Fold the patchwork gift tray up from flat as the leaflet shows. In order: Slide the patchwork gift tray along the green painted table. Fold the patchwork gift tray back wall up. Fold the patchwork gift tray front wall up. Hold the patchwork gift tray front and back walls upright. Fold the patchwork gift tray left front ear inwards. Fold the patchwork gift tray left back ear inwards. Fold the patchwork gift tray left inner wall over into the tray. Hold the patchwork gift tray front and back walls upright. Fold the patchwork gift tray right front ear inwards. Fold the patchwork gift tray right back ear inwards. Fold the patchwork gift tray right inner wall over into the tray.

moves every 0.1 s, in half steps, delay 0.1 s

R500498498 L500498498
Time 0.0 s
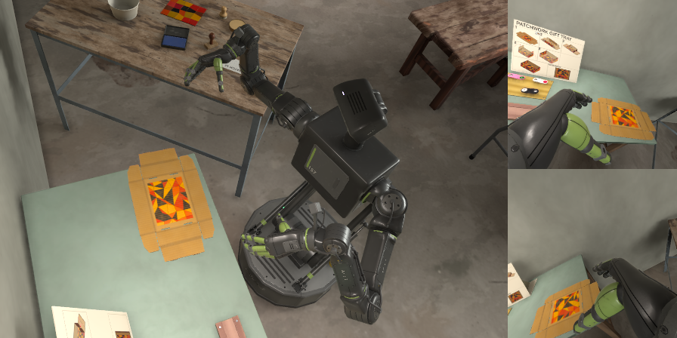C556 R499772510486552416402505519096t515488623i521606624m504606625r487607622l472604602e547817565 L547774386458561567581491558096t515512623i521394624m504394625r487393622l472396602e626805343

R500494498 L500494498
R502482498e500486500 L502484498e500486500
R502468498e502470500 L502470498e502470500
R502456498e500458500 L502456498e500458500
R500448498e494450501 L500448498e496452499
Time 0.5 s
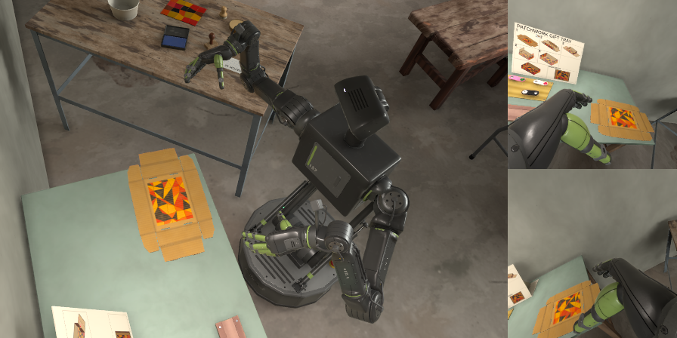C556 R499767510486552416402505519096t515488623i521606624m504606625r487607622l472604602e547814565 L547769386458561567581491558096t515512623i521394624m504394625r487393622l472396602e626801343

R500448498e494452501 L500452498e496454499
R500456498e498458500 L500458498e500460500
R502458498e500460500 L502458498e500460500
R502460498e502462500 L502460498e500462500
R502462498e502464500 L502462498e500464500
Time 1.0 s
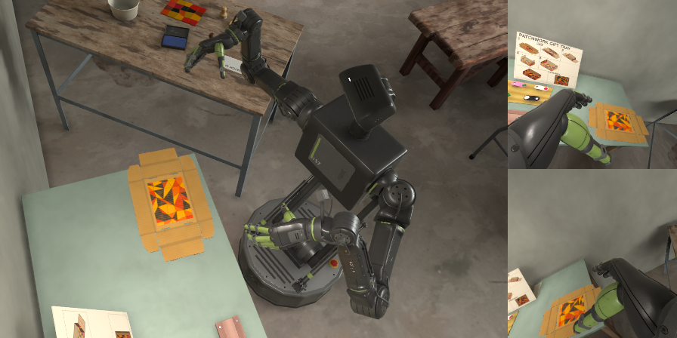C556 R499755510486552416402505519096t515488623i521606624m504606625r487607622l472604602e546801565 L547757386458561567581491558096t515512623i521394624m504394625r487393622l472396602e625789343

R502462498e502464498 L500464498e502464500
R502456498e500460500 L500458498e500458500
R500456498e500458500 L502458498e500460500
R500462498e504464499 L502464498e502464500
R502474498e509476498 L502474498e506474501
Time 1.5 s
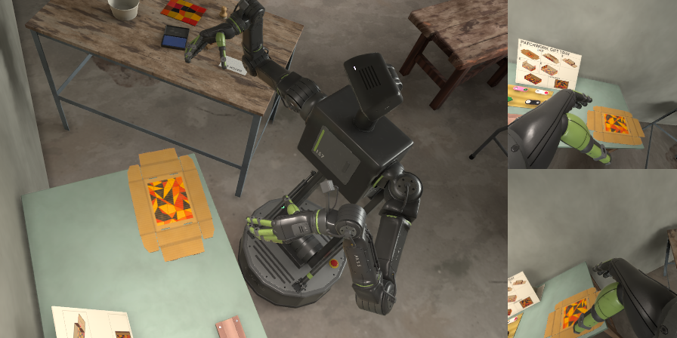C556 R499744510486552416402505519096t515488623i521606624m504606625r487607622l472604602e546791565 L547747386458561567581491558096t515512623i521394624m504394625r487393622l472396602e625779343

hold
hold
hold
hold
hold
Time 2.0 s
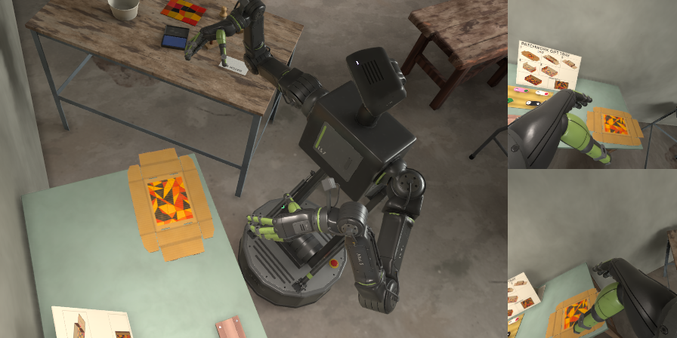C556 R499742510486552416402505519096t515488623i521606624m504606625r487607622l472604602e548788565 L547745386458561567581491558096t515512623i521394624m504394625r487393622l472396602e626776343

B501500499
B507500490
B517500474
B528500457
B537500444
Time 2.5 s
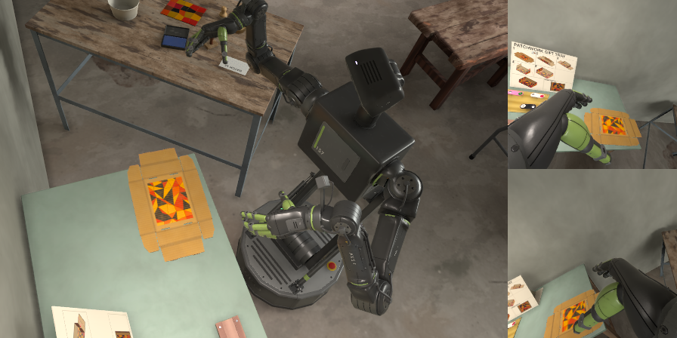C556 R499742514482552417403504524096t515488623i521606624m504606625r487607622l472604602e548788565 L541744388461561569584492554096t515512623i521394624m504394625r487393622l472396602e620776341

B544500435
B546500432
B544499434
B539499441
B531499452
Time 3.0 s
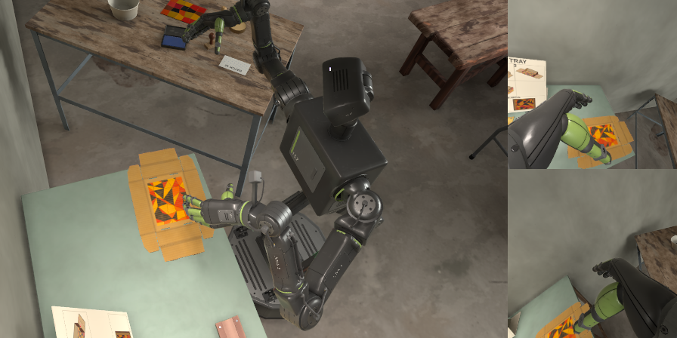C556 R494742528463553423411505546096t515488623i521606624m504606625r487607622l472604602e556788567 L505745395479561576594491533096t515512623i521394624m504394625r487393622l472396602e573775332

B521500467
B510500485
hold
hold
hold
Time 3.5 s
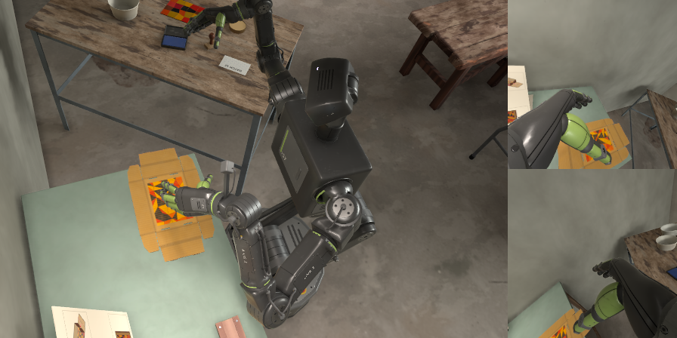C556 R494742534457552427415505553096t515488623i521606624m504606625r487607622l472604602e559788567 L495745401485561578596491525096t515512623i521394624m504394625r487393622l472396602e552775332

hold
hold
hold
hold
hold
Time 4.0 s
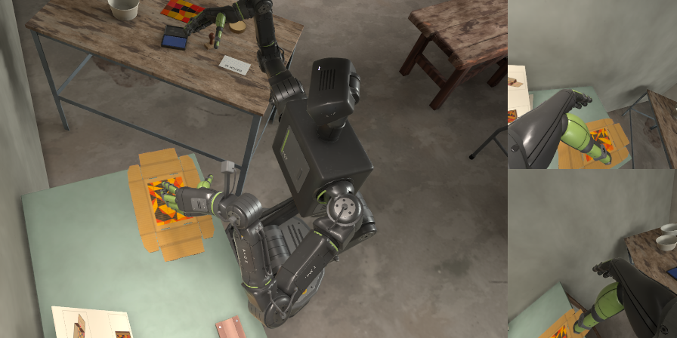C556 R494742534457552427415505553096t515488623i521606624m504606625r487607622l472604602e559788567 L494745401485561578596491525096t515512623i521394624m504394625r487393622l472396602e552775332

E501500
E514505
E541516
E572527
E593535
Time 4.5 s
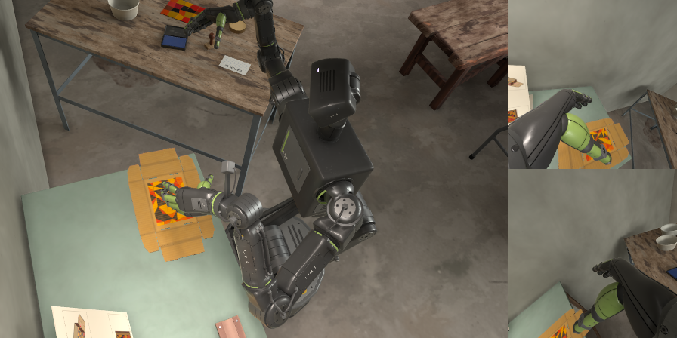C556 R494742534457552427415505553096t515488623i521606624m504606625r487607622l472604602e559788567 L494745401485561578596491525096t515512623i521394624m504394625r487393622l472396602e552775332

E594535
E572527
hold
hold
hold
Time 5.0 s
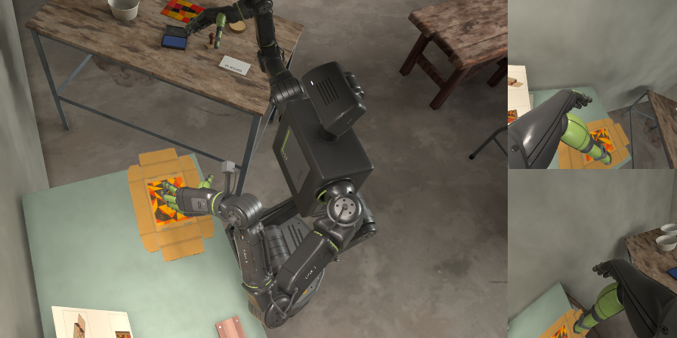C556 R494742534457552427415505553096t515488623i521606624m504606625r487607622l472604602e559788567 L494745401485561578596491525096t515512623i521394624m504394625r487393622l472396602e552775332

hold
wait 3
Rm500499500
Ri498500500m500485500r500492501l500499501
Ri496500500m500453485r500462496l502480507
Ri495500500m501445465r502437471l505448498
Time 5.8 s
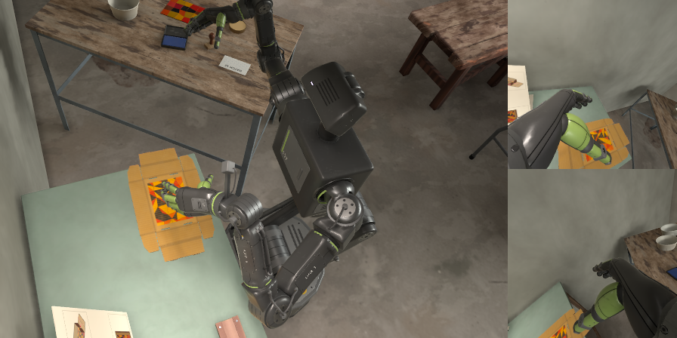C556 R494742534457552427415505553096t515488623i520606624m504597625r487602622l472603603e559788567 L494745401485561578596491525096t515512623i521394624m504394625r487393622l472396602e552775332

Rm502457453r502446450l507437471
Ri498500500m502482464r502473451l505458452
Rr501495472
Rm501499494l500500482
hold
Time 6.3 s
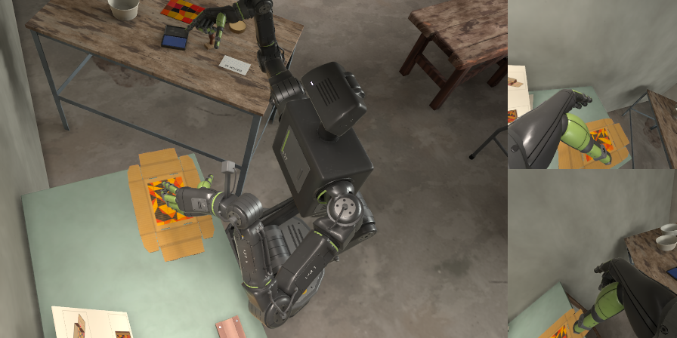C556 R494742534457552427415505553072t515488623i516605624m506544576r490540568l478539563e559788567 L494745401485561578596491525096t515512623i521394624m504394625r487393622l472396602e552775332

Rr500500498l501500498 Lt500501500i500498500
Lt500507497i500492496m500495498r500498499
Rr500500499 Lt498514492i500486492m500487492r500491495l500495497
Lt500520488i500480487m500484489r500488492l499491494
Lt500518487i500481485m500485488r500480486l498484486
Lt500511490i500488489l498484484
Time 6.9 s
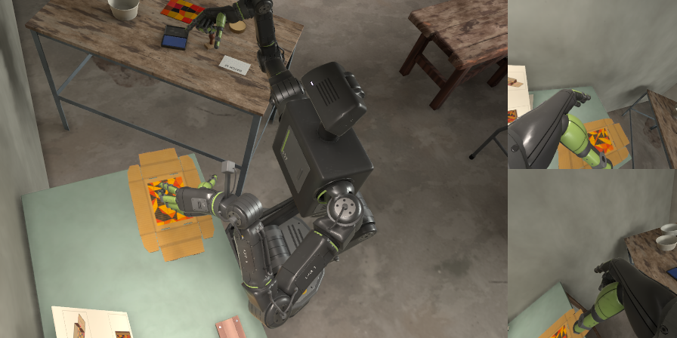C556 R494742534457552427415505553072t515488623i516605624m506544575r490540566l479539560e559788567 L494745401485561578596491525096t514525617i521383619m504383619r487386617l472392600e552775332

Lt500505494i500494493m500491493
Lr500496496
Ll499495495
R501498498 Ll499497496
R498500499
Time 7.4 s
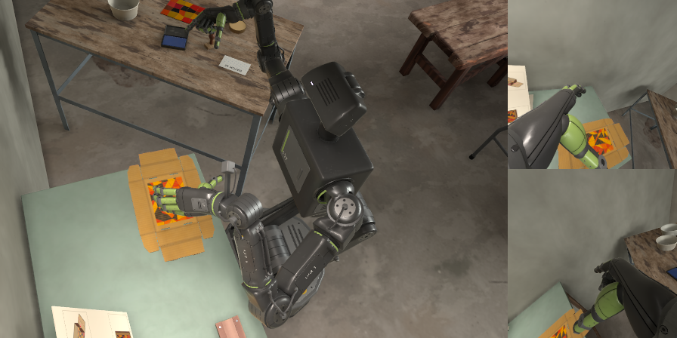C556 R494742534457552427415505553072t515488623i516605624m506544575r490540566l479539560e559788567 L494745401485561578596491525096t515536606i521371607m504370608r487370605l470377586e552775332

R496504501 Ll500499499
R492508499499498497500e495508496
R487512500497498497500e491510495
R482518502497498497500e492512493
R478522503497496495500e490514492
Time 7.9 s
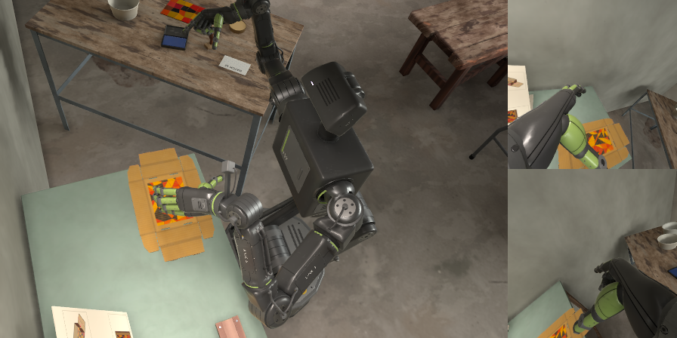C556 R492744534458552426415507552072t515488623i516605624m506544575r490540566l479539560e558789567 L495745401485561578596491525096t515536606i521370607m504369608r487369605l469375583e552775332

R473526499497496495500e489516490
R469532498497496495500e486520487
R466538495498494493500e484522486
R461544491498492493500e480524483
R458548488498490493500e479528480
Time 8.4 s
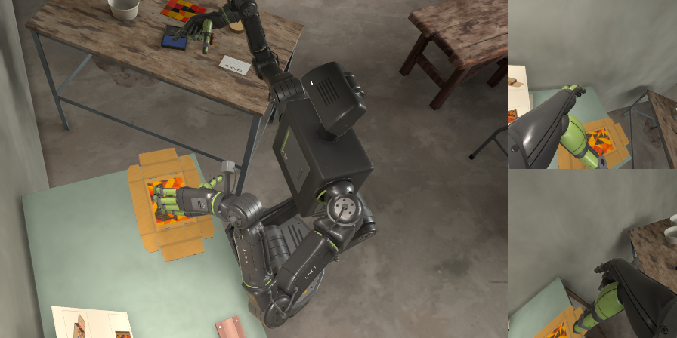C556 R484753534465552423413512548072t515488623i516605624m506544575r490540566l479539560e555794564 L494745401485561578596491525096t515536606i521370607m504369608r487369605l469375584e552775332

R453552482499490491500e475526479
R451558475499488491500e472526478
R451560464501486492500e470526475
R450564456503484491500e467526472
R448564447505484491500e462524468
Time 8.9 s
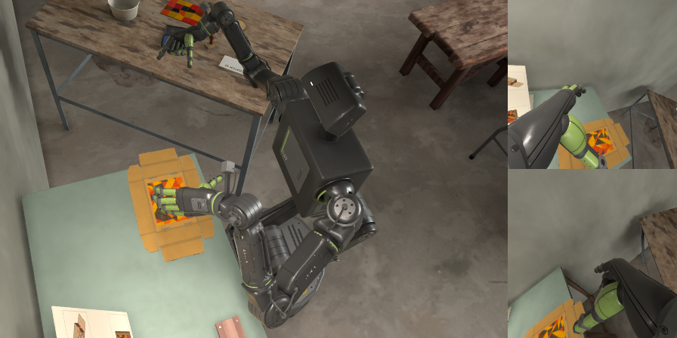C556 R472768528478554419410520538072t515488623i516605624m506544575r490540566l479539560e548801558 L494745401485561577596491525096t515536606i521370607m504369608r487369605l469375584e552776332

R449566438504482493500e461524466
R452566429506478494500e460522463
R455566421508476494500e456518462
R458564412512474496500e454514461
R462562405514474496500e453512459
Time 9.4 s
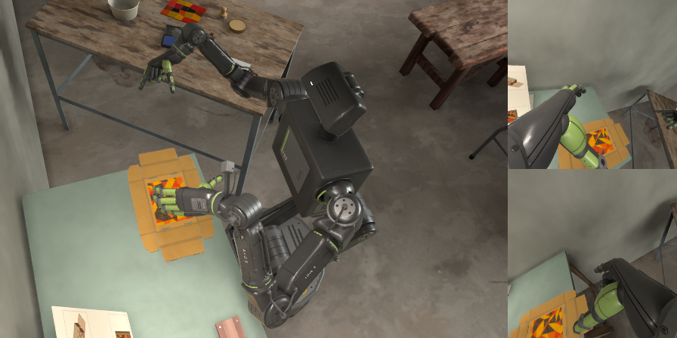C556 R458787511498559419405525520072t515488623i516605624m506544575r490540566l479539560e537806549 L494745401485561577596491525096t515536606i521370607m504369608r487369605l469375584e552775332

R469558399515472499500e453508457
R474556396517470499500e453504457
R478552396520470503500e451500456
R484548397521468505500
R490544398523468506500
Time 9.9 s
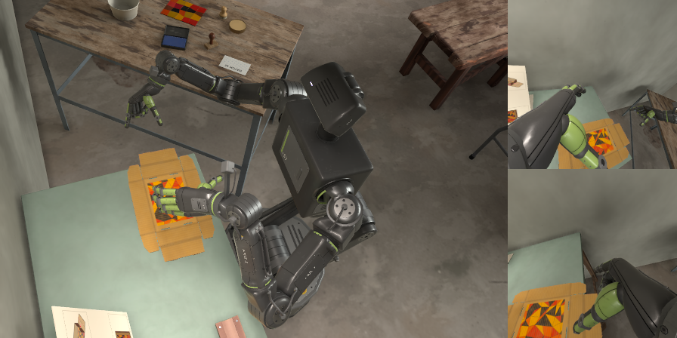C556 R450804485520571432403526498072t515488623i516605624m506544575r490540566l479539560e524808537 L494745401485561578596491525096t515536606i521370607m504369608r487369605l469375584e552775332

R495540403523468506500e456488456
R497538408525470508500e458484461
R500536418526470511500e460484461
R502532425525470513500e462484462
R502526431525472513500e466480463
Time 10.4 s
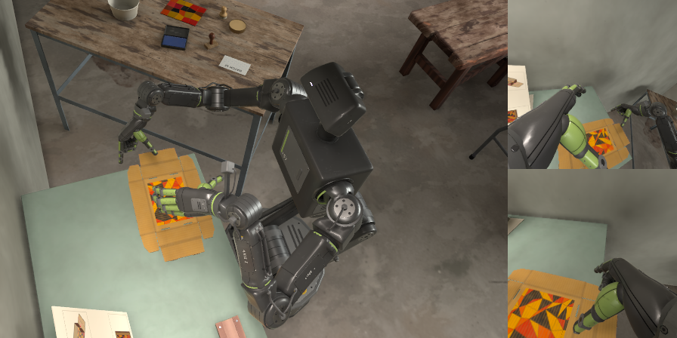C556 R449816460532585458406523474072t515488623i516605624m506544575r490540566l479539560e512805526 L494745400485561578596491525096t515536606i521370607m504369608r487369605l469375584e552775332

R503524440525474513500e468478464
R503522448525476513500e471480467
R501520458523478512500e474480470
R501516465521478513500e477480473
R499514470519480513500e480480477
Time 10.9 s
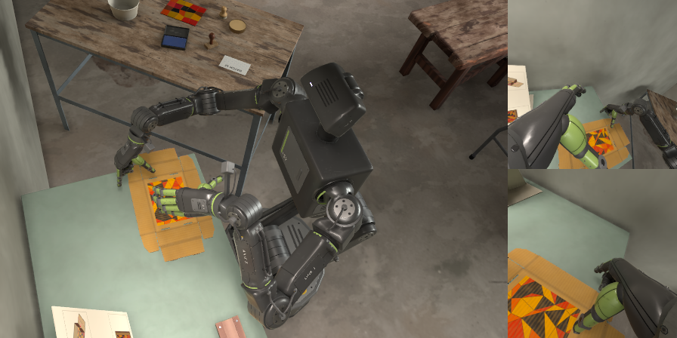C556 R449823446529595488412521457072t515488623i516605624m506544575r490540566l479539560e504799517 L494745400485561578596491525096t515536606i521370607m504369608r487369605l469375584e552775332

R499512477518484510500e482482477
R500508481516486510500e486484480
R501506485514488509500e488486485
R499504489510492508500e489490488
R498502493507494504500e493492489
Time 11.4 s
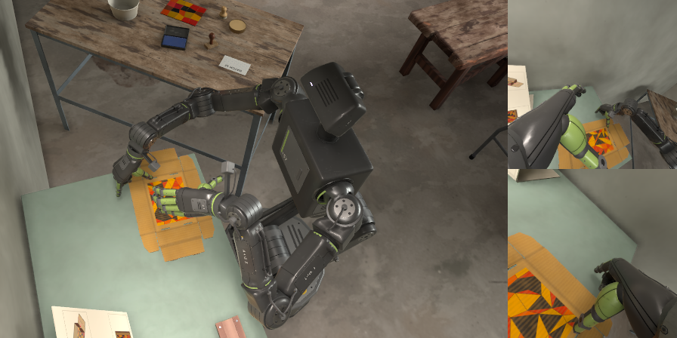C556 R448827441520598507418521447072t515488623i516605624m506544575r490540566l479539560e500795512 L494745400485561578596491525096t515536606i521370607m504369608r487369605l469375584e552775332

R501500496505496504500
hold
R502498501500500500500
hold
hold
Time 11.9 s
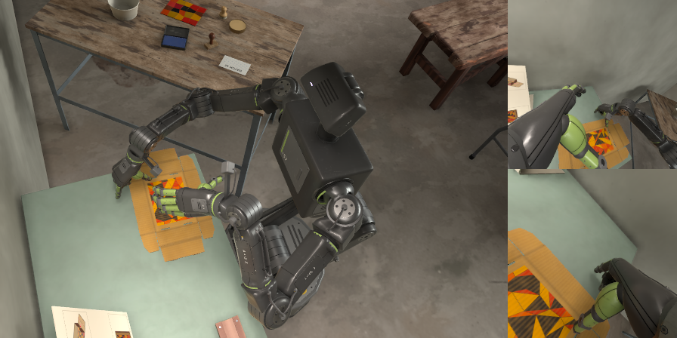C556 R447827440517598512419521446072t515488623i516605624m506544575r490540566l479539560e499794510 L494745400485561578596491525096t515536606i521370607m504369608r487369605l469375584e552775332

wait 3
R504496501
hold
R502496501
hold
hold
Rt500506502i500494502 L499530510489518507500
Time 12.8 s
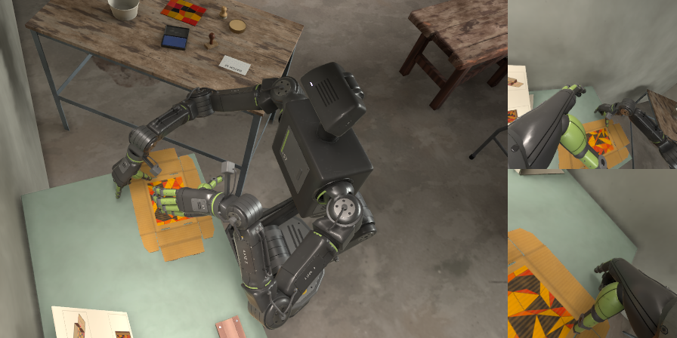C556 R447827440518598512419521446072t515488623i516605624m506544575r490540566l479539560e499793510 L494745400485561578596491525096t515536606i521370607m504369608r487369605l469375584e552775332

Rt500512501i500489501 L493562521478538514500
Ri500488501 L492576525473546516500
R502498501t500511499i500489497 L492574525473546518500
Rt500509495i500488489 L494574525473546518500
Rt500511489i500487483 L493572527475546519500
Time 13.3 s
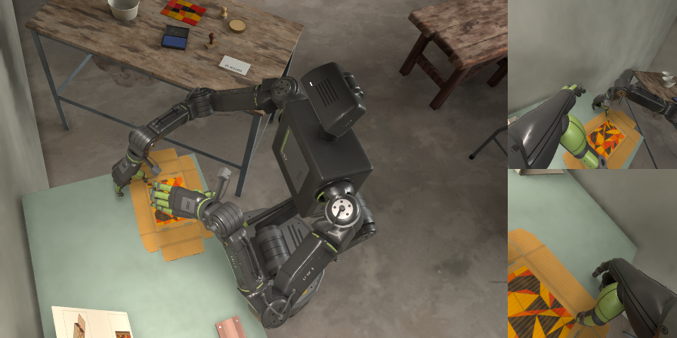C556 R447827440517598512419521446050t515502624i516590624m506544575r490540566l479539560e499793510 L493762405502575566599506491096t515536606i521370607m504369608r487369605l469375584e554783334

Rt500512484i500490486 L493572527475546519500
Rt501509486i500497492 L494576525473546518500
Rt500505492i500498498 L495580528473546518500
Rt499502500m500500499l500500499 L495586528473544518500
Rt500501500i500499500m500499500 L494588530473544518500
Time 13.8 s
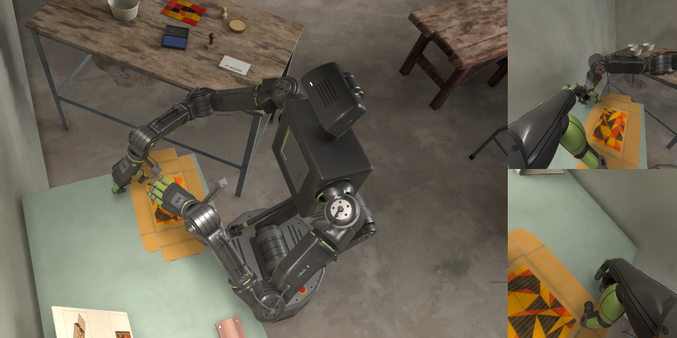C556 R447827440517598512419521446029t516517607i516577608m506544575r490540566l479539560e499793510 L491784412512590542584514448096t515536606i521370607m504369608r487369605l469375584e552790339

L494588530473546518500
L494588530473546518500
Rt500500499 L495588528475544519500
L498588525475542517500
L499590521478540516500
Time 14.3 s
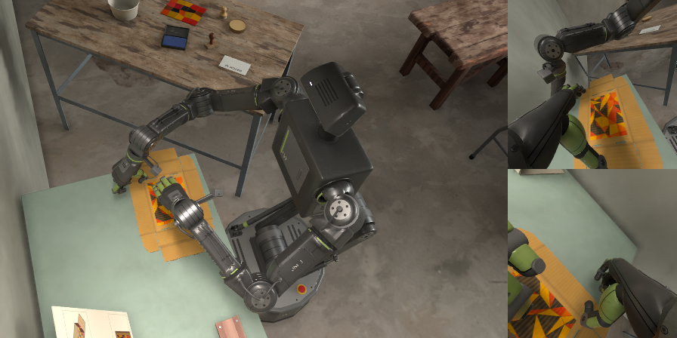C556 R447827440517598512419521446027t516518607i516577608m507543575r490540566l479539559e499793510 L488808418508599515553508416096t515536606i521370607m504369608r487369605l469375584e549795346

L500600513480534514500
L504600506485526512500
L504562501491514508500
L503520499
hold
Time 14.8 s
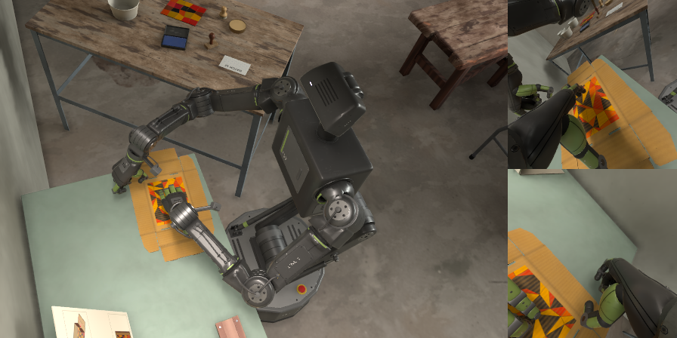C556 R447827440517598511419521446027t516518607i516577608m507543575r490540566l479539559e499793510 L488830420500600500532500405096t515536606i521370607m504369608r487369605l469375584e549801351

hold
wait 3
L504494499
hold
hold
hold
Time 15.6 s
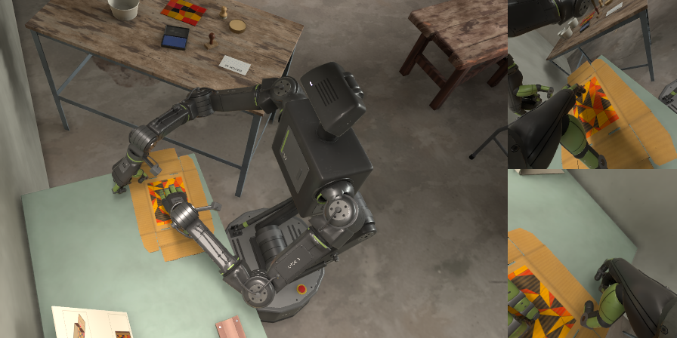C556 R447827440518598511419521446027t516518607i516577608m507543575r490540566l479539559e499793510 L488830420500600500532500405096t515536606i521370607m504369608r487369605l469375584e550801351

L503534503
L506566508
L506560506
L504534501
L503514499
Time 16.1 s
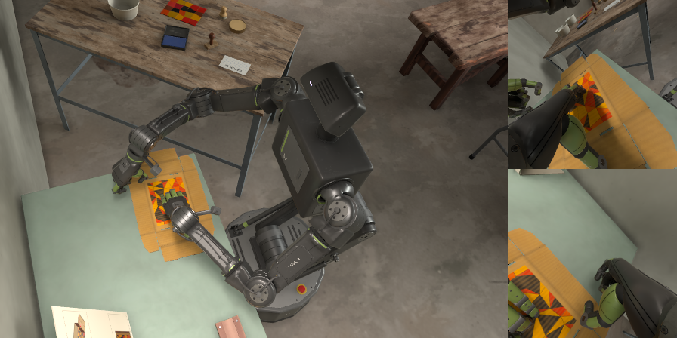C556 R447827440518598511419521446027t516518607i516577608m507543575r490540566l479539559e499793510 L488840421500600500532500405096t515536606i521370607m504369608r487369605l469375584e552805352

Lm500501501
hold
Lm501503502
R502498494 L502504494t501500500
R505498472 L505504474m500503503
R508498450 L506502451m500504503
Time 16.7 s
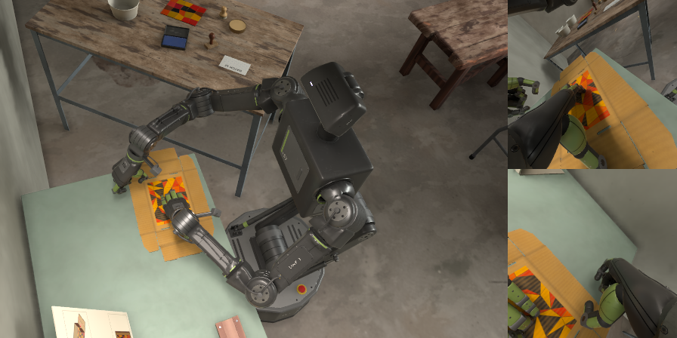C556 R447827440518598511419521446027t516518607i516577608m507543575r490540566l479539559e499793510 L488841421499600501532501405096t515537606i521370607m504368607r487369605l469375584e553805352

R511498436 L508504439
R512500434 L507504437m500506503
R511500436 L508504437
R510498438 L508504437t500499500
R510498438 L508504437m499506504
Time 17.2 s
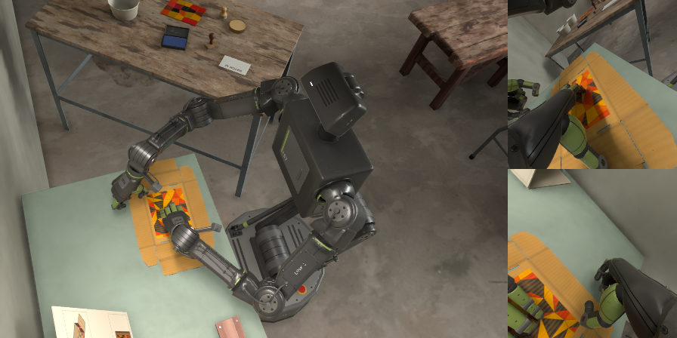C556 R449827424518598512419521446027t516518607i516577608m507543575r490540566l479539559e497793497 L489841408499600501532501405096t516537606i521370607m504368607r487369605l469375584e558804345

R510498438 L508504437m499506504
R510500438 L507504437
R509502442 L507506441t499500501m500507504
R505508466 L505510466493500496500
R501516492 L503516491489500494500
